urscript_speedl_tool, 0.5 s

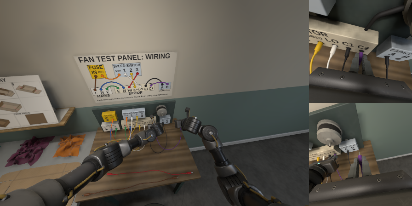R 176 584 484, -11 70 70, 99 0 15, 10. L -7 715 551, -11 71 69, 99 0 15, 10. Base. Head 0 40. Camera 1643, 0 64 77, 100 0 0

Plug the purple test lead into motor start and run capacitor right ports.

speedl(in_tool([0.000, 0.000, 0.000, 0.00, -0.01, 0.00]), a=5) # right
rq_move(255) # right
speedl(in_tool([0.013, 0.000, 0.013, 0.00, 0.00, 0.00]), a=5) # left
rq_move(255) # left
set_base([-0.001, 0.000, -0.001])
set_head([0.00, 0.00])
